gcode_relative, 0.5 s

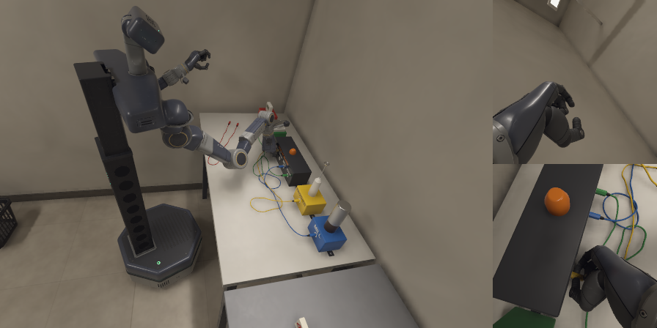R 657 -174 32, 56 30 -78, -38 -74 -55, 0, tips 15 37 104, 18 58 108, 7 45 62, -10 43 56, -22 42 51. L 473 290 385, 99 0 -17, -17 0 -99, 12, tips 17 -28 107, 17 -67 108, 6 -43 74, -10 -40 66, -22 -39 59. Base. Camera -169 -921 872, 49 57 -66, 82 -55 14

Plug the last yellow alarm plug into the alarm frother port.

T1 G91 G1 X-6.4 Y0.7 Z-2.6
T1 M100 (thumb) -3.7 -10.0 7.9
T1 M100 (index) -2.7 9.9 8.4
T2 G91 G1 X0.4 Y0.2 Z-0.2 A0.0 B0.0 C0.0 S11.7
